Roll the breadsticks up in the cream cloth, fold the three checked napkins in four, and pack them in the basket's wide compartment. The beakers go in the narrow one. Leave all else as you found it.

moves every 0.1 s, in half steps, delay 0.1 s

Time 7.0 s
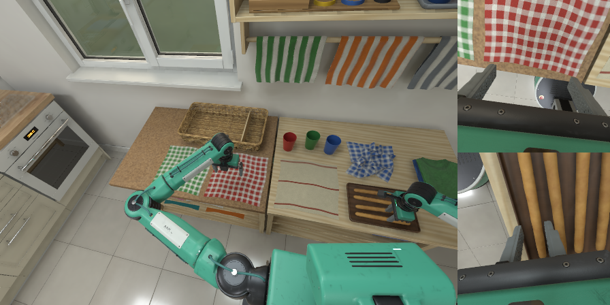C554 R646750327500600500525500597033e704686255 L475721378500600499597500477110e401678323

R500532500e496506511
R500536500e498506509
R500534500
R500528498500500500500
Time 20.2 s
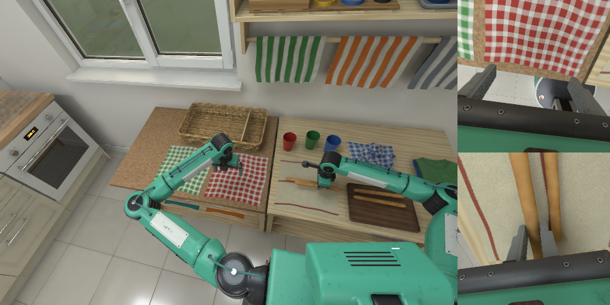C554 R579753369500600499525501597020e658693321 L474721378500600499597500477110e401678323

R461540517
R479532509502502502500
R492522502
R500514498
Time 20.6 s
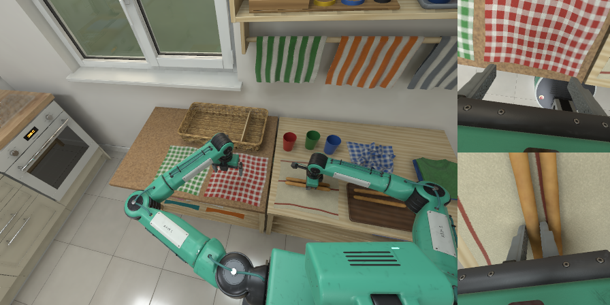C554 R572760372500600500525500597020e652697324 L474721378500600499597500477110e401678323

R502508498
R502506498
R502506498
hold
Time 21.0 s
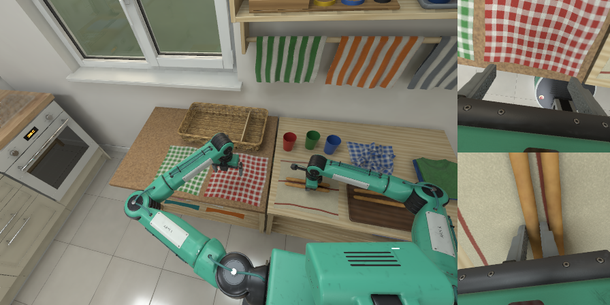C554 R572762372500600500525500597020e652698323 L474721378500600499597500477110e401678323

hold
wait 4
R503498497
hold
hold
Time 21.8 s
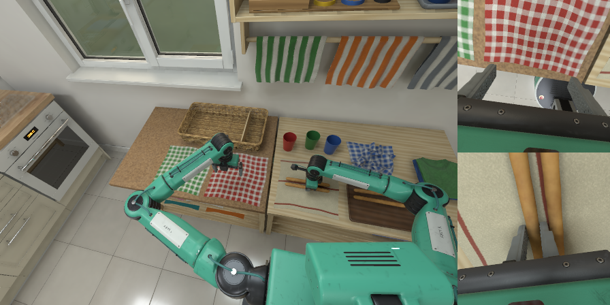C554 R573762372500600500525500597020e652698323 L474721378500600499597500477110e401678323

hold
R500498500500500500506
hold
R502498498
hold
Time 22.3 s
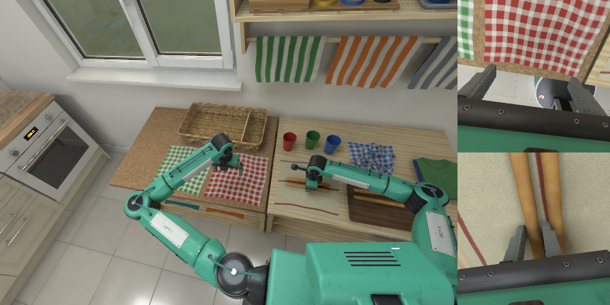C554 R573762372500600500525500597026e652698323 L474721378500600499597500477110e401678323

R502488498
R502468498
R502460498
R505468497
